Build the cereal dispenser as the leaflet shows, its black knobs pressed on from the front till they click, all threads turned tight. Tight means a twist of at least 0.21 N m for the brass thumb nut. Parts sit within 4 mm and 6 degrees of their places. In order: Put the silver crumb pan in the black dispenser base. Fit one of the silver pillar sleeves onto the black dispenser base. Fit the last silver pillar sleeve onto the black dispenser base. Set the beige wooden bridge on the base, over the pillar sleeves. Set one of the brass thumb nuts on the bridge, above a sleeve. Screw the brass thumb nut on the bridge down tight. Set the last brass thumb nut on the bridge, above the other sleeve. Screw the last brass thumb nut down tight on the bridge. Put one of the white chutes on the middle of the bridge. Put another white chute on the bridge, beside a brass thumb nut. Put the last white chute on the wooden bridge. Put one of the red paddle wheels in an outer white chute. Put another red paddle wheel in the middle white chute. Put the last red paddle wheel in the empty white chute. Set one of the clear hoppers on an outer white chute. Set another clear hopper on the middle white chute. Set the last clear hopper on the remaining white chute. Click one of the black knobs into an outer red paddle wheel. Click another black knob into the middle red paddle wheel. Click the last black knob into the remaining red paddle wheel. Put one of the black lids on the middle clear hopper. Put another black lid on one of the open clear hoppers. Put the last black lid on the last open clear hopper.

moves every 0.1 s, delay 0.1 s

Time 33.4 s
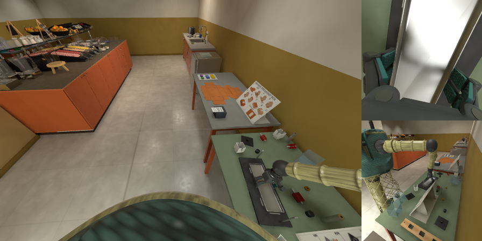C544 R642724324500600497400500506100e675574257 E523543

R500499500
hold
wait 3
R499498500499500500500
R498495500497500500500
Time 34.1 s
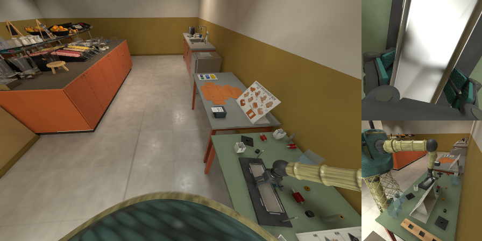C544 R642724324500600497400500506100e675574256 E523543

hold
R499499500
R499501500501499500500
R499502499502500500500
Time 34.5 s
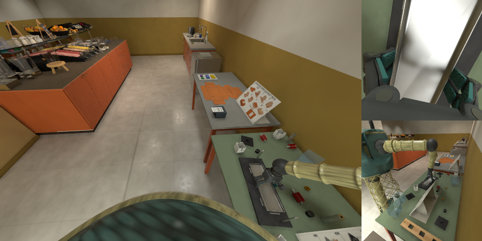C544 R641723324500600494400500507100e675573257 E523543

R499502500
R500502500
hold
R499499500
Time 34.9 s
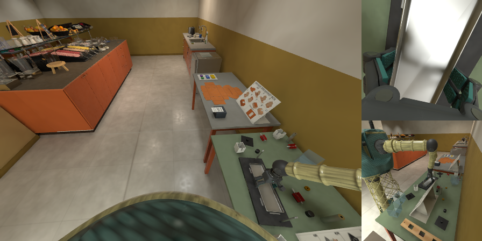C544 R641724324500600496400500507100e675574257 E523543

hold
hold
hold
hold
